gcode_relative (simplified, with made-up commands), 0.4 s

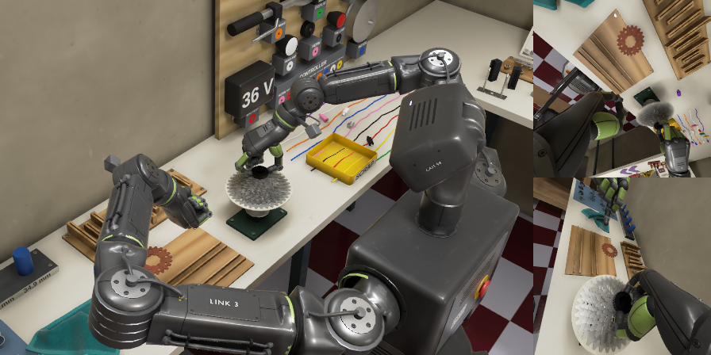R 494 -138 138, -1 0 -100, 55 84 0, 21, tips 16 22 106, 17 71 107, 6 45 63, -10 42 56, -22 41 51. L 467 66 224, -3 -98 -20, 11 -21 97, 0, tips 32 -78 94, 29 -110 121, 5 -40 64, -10 -37 59, -22 -38 55. Base. Camera -210 768 1067, 47 -62 -63, -77 -64 5

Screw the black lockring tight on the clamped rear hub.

T1 G91 G1 X-0.6 Y0.2 Z-1.0 A0.0 B0.2 C-29.0 S5.4
